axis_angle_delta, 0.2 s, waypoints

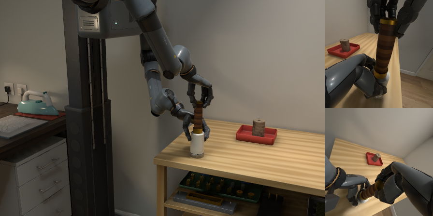R 474 -5 224, -1 1 -100, 53 85 0, 20, tips 11 29 123, 25 64 125, 6 65 125, -14 58 121. L 473 -5 82, 44 -51 -74, -76 -65 0, 47, tips 17 -17 123, 26 -79 125, 6 -81 125, -15 -74 121. Base. Camera 1063 -1261 601, -50 82 -28, 86 52 0

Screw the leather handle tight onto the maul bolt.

right position: 0.1 -0.1 -0.1; rotation: -0.05 0.00 -1.00 11.8; gripper: 0.5; thumb: 1.3 4.2 -2.1; index: -0.2 -2.7 -1.2; middle: 0.0 -1.7 -0.7; ring: 0.0 0.0 0.0
left position: 0.0 0.0 -0.1; rotation: -0.15 0.10 0.98 0.3; gripper: 3.2; thumb: 0.7 -4.6 -1.8; index: -0.1 2.9 -0.7; middle: 0.0 1.9 -0.5; ring: -0.3 0.4 -0.1
base: 0.0 0.0 0.0
